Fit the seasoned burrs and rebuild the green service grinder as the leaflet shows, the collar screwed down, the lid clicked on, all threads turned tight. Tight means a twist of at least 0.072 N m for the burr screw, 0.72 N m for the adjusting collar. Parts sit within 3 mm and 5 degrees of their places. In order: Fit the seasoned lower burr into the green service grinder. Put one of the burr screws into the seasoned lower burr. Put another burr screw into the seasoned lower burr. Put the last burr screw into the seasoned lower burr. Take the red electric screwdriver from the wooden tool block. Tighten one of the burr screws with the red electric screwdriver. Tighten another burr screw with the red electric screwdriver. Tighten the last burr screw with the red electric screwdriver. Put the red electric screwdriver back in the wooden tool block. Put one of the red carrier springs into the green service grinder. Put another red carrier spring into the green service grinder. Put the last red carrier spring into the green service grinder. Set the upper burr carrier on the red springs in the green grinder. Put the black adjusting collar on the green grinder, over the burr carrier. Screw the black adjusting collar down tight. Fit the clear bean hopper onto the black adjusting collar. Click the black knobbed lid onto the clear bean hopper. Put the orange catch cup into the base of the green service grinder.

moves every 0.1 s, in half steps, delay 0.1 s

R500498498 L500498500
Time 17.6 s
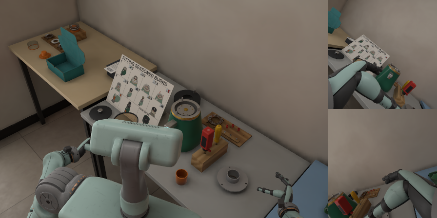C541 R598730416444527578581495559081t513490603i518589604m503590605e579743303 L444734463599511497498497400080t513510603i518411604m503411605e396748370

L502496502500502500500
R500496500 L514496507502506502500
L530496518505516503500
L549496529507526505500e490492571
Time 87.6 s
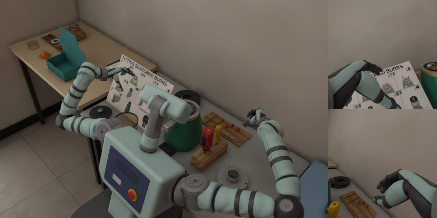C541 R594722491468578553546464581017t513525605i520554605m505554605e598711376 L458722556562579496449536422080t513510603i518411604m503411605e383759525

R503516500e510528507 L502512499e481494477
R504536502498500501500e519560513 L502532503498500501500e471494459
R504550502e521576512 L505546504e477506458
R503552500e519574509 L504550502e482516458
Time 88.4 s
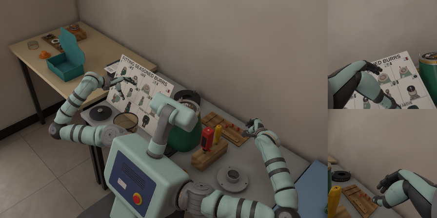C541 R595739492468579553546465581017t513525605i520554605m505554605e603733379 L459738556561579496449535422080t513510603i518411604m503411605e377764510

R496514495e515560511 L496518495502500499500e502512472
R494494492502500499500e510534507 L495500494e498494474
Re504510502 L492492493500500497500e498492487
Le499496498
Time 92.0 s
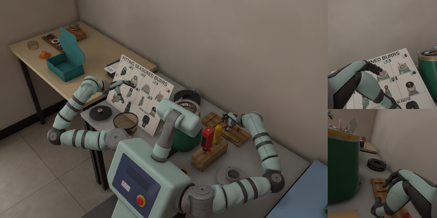C541 R576772534451587505487487598017t514518591i514558591m505536562e613756436 L458740556562579496449536422080t513510603i518411604m503411605e377764504

R435544560492478499500t500504500
R431542558492480499500t500504500
R431540555492480499500t500504500
R436538547493480498500t500500499i500498499m500500499e441508575 L500496497
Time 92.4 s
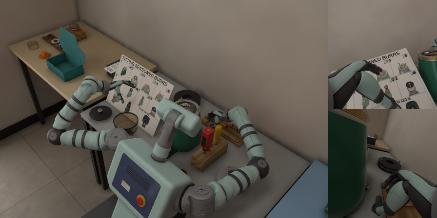C541 R562783547452587491470494595011t514522591i515555592m505536563e603761456 L458740556562579496449536422080t513510603i518411604m503411605e377764504

R444532539494482499500t500500499i500497499m500500498
R457526529494484499500i500499500m500501500
R471522519496486498500t500502500i500499500m500500499
R485512506497492500500t501501501i500501501m500500501
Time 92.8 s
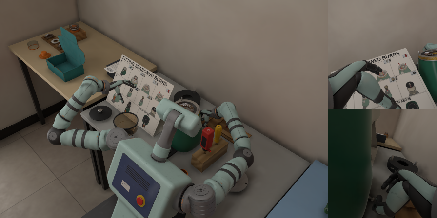C541 R550790555455587479457499590009t514523590i515553591m505537562e591763471 L458740556562579496449536422080t513510603i518411604m503411605e377764505

R494500499500498500500t501501500
R500496497
Rt500501500
hold
hold
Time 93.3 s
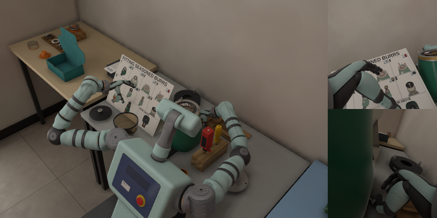C541 R549791556455587478455500589008t515524590i515554592m505536562e588763473 L458740556562579496449536422080t513510603i518411604m503411605e377764505

R498508484500498500500
R497518472500496500500
R496518478500496500500
R497514490
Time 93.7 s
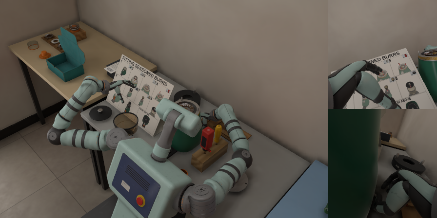C541 R549795552456587477453500588008t515525590i515554592m505536562e590766471 L458740556562579496449536422080t513510603i518411604m503411605e377764505

R499512496
R500508497
R500504497
hold
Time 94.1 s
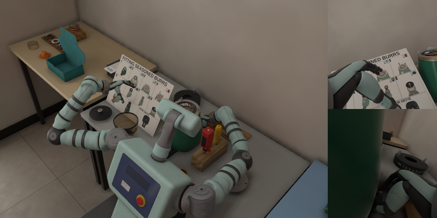C541 R549797552456587476453500588008t515525590i515554592m505536562e590767471 L458740556562579496449536422080t513510603i518411604m503411605e377764505

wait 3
R499498496
hold
hold
R500498497
R500500497
hold
hold
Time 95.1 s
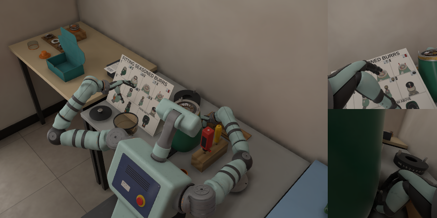C541 R549798552456587476453500588008t515525590i515554592m505536562e590768470 L458740556562579496449536422080t513510603i518411604m503411605e377764505

Rt500504500i500495500
hold
Ri501495500
Ri501495500
Rt499502500i500495500
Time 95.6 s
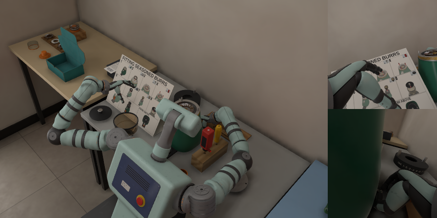C541 R549798552456587476453500588002t515528590i515549592m505536562e590768471 L458740556562579496449536422080t513510603i518411604m503411605e377764505

Rt500498500i500499500
Rt500500499i500499499m500500499
Rt500502498i500498498m500500497
hold
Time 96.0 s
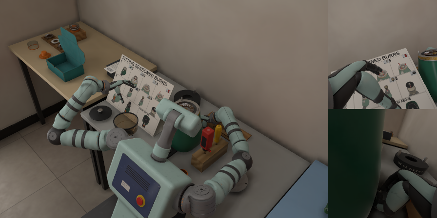C541 R549798552456587476453500588001t515528590i516546591m505536562e590768471 L458740556562579496449536422080t513510603i518411604m503411605e377764505

Rt500504499i501497499m500500497
Rt500502500i500498500m500500497
Ri500499500
hold
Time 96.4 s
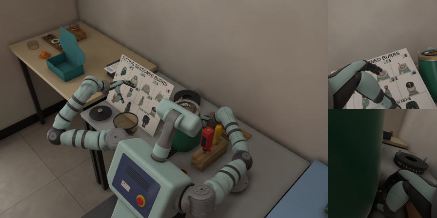C541 R549798552456587476453500588000t515529590i516546591m505537558e590768470 L458740556562579496449536422080t513510603i518411604m503411605e377764505

R502496499
R507494502t500503499i500498499
R514486505t500502500i500498500m500500499
R518474507
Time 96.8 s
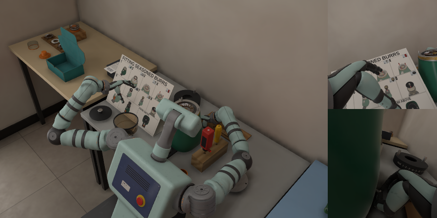C541 R550798553456587476453500588000t515529590i516546591m505537557e590767471 L458740556562579496449536422080t513510603i518411604m503411605e377764505

R514474505
Rt500503499i500497499m500500501
hold
R500496497
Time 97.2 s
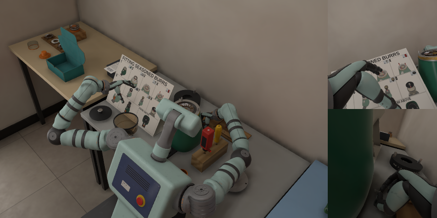C541 R552794554456587476453500588000t515529590i516546592m506537556e589765472 L458740556562579496449536422080t513510603i518411604m503411605e377764505

R500496497
hold
R500490497
R503478498
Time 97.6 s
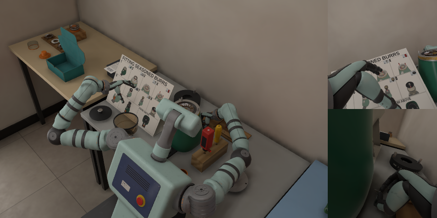C541 R553794554456587476453500588000t515529590i516546592m506537557e589765472 L458740556562579496449536422080t513510603i518411604m503411605e377764505

R504466499502498499500
R506460498508494497500
R508450494514490492500
R512434489521484487500
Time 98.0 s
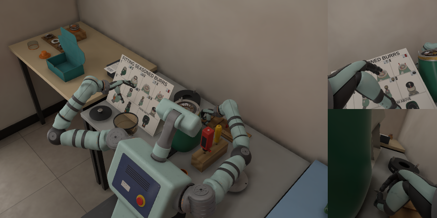C541 R554787554459588478450498586000t515529590i516546592m506537557e588762473 L458740556562579496449536422080t513510603i518411604m503411605e377764505

R513424483524482485500
R511418482524480485500e509458488
R507418480524480485500e507458490
R503416478527480485500e507462490
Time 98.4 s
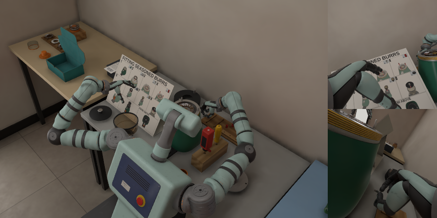C541 R557769551473596492436489576000t515529590i516546592m506537557e592752470 L458740556562579496449536422080t513510603i518411604m503411605e377764505

R501418474527478485500
R497424472527478485500
R493428473525480484500
R489432471525480484500
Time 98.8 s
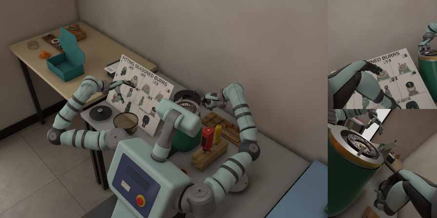C541 R557754547483598506425483563000t515529590i516546592m506537557e593746467 L458740556562579496449536422080t513510603i518411604m503411605e377764505

R483438470527478485500
R478446469528478484500
R474452467527478483500
R469458468525478484500
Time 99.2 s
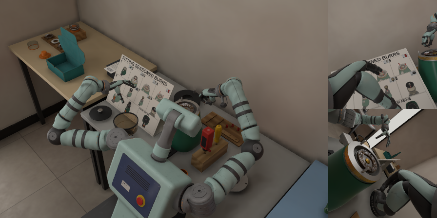C541 R553741542493597525413482546000t515529590i516546592m506537557e595741464 L458740556562579496449536422080t513510603i518411604m503411605e377764505

R465466469527478485500
R461472467527478485500
R458480466527480485500
R455488466527478485500
